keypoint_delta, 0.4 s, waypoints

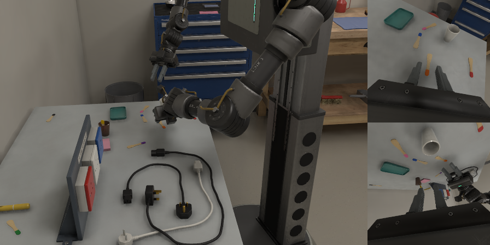R -127 602 1567, -32 61 -73, 92 0 -40, 24. L -95 713 1405, -28 66 69, 93 0 37, 36. Base. Camera 753, -1 46 89, 100 2 0

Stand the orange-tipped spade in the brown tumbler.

R500500500 L502523503489501496504501500
